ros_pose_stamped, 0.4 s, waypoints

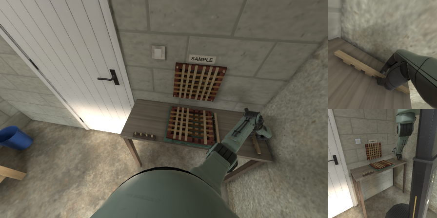R 543 -617 27, 8 -6 -100, -20 -98 4, 1, tips 19 42 148, 21 71 150, 8 52 85, -14 48 75. Base. Head 1 49. Camera 108 1 796, 65 1 -76, 2 -100 0
pose: {position: {x: 0.5427, y: -0.6169, z: 0.0269}, orientation: {x: 0.994, y: -0.099, z: 0.042, w: 0.025}}
gripper: {position: 0.0012}
thumb: {thumb_x: 0.0194, thumb_y: 0.0416, thumb_z: 0.1480}
index: {index_x: 0.0214, index_y: 0.0714, index_z: 0.1497}
middle: {middle_x: 0.0083, middle_y: 0.0523, middle_z: 0.0850}
ring: {ring_x: -0.0138, ring_y: 0.0483, ring_z: 0.0746}
base: {forward: 0.0000, left: 0.0000, turn_left: 0.000}
head: {pan: 0.022, tilt: 0.856}

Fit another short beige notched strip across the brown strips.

pose: {position: {x: 0.5444, y: -0.6097, z: 0.0610}, orientation: {x: 0.994, y: -0.099, z: 0.047, w: 0.021}}
gripper: {position: 0.0002}
thumb: {thumb_x: 0.0205, thumb_y: 0.0531, thumb_z: 0.1448}
index: {index_x: 0.0231, index_y: 0.0609, index_z: 0.1463}
middle: {middle_x: 0.0083, middle_y: 0.0523, middle_z: 0.0790}
ring: {ring_x: -0.0138, ring_y: 0.0497, ring_z: 0.0702}
base: {forward: 0.0000, left: 0.0000, turn_left: -0.001}
head: {pan: 0.022, tilt: 0.875}
